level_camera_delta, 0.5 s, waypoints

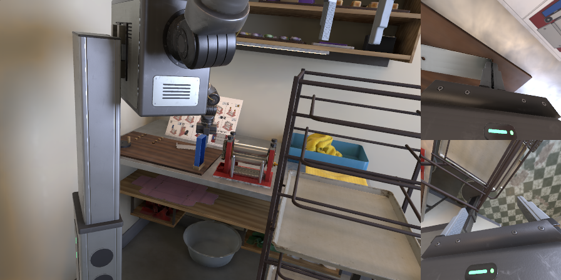R 267 -28 637, 0 100 0, 45 0 -89, 110. L 27 574 1611, 0 100 1, 100 0 2, 2. Base. Camera 1423, 3 32 95, 99 -10 0

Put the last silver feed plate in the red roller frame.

R500500500 L510423465499565500498 B500500500
